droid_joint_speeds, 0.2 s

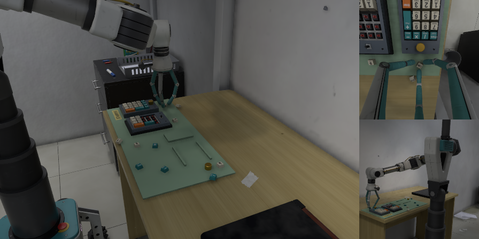R joints 69 7 -95 80 69 -79 15, 565 91 22, 1 0 -100, 49 87 0, 26, tips 0 -20 200, 17 10 200, -17 10 200. Torso joints 401. Base. Camera 222 -960 528, 32 82 -47, 93 -37 -2

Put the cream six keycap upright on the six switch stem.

[0.00, 0.00, 0.00, 0.00, 0.00, 0.00, 0.00, 0.91, 0.000, 0.023, 0.000, -0.018, -0.010, 0.000, 0.018, -0.010, 0.000, 0.000, 0.000, 0.000, 0.00]
